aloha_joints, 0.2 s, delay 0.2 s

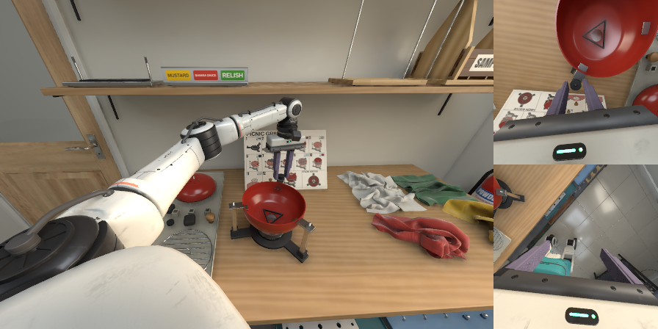R joints 153 35 -112 99 -38 101 -121, 336 -161 1258, 0 0 -100, 0 -100 0, 128. L joints 93 43 -81 54 85 -100 -104, 586 401 1017, 0 0 -100, -91 42 0, 35. Torso joints 386. Base. Head 50 30. Camera 128 69 1381, 56 66 -50, 77 -64 0
[1.616, 0.746, -1.408, 0.941, 1.480, -1.743, -1.814, 0.28, 2.678, 0.613, -1.953, 1.730, -0.667, 1.763, -2.114, 1.00, 0.386, 0.000, 0.000, 0.000, 0.873, 0.522]

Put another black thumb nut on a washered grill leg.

[1.641, 0.742, -1.399, 0.934, 1.479, -1.774, -1.789, 0.28, 2.678, 0.614, -1.953, 1.731, -0.667, 1.763, -2.114, 1.00, 0.386, 0.000, 0.000, 0.000, 0.872, 0.522]
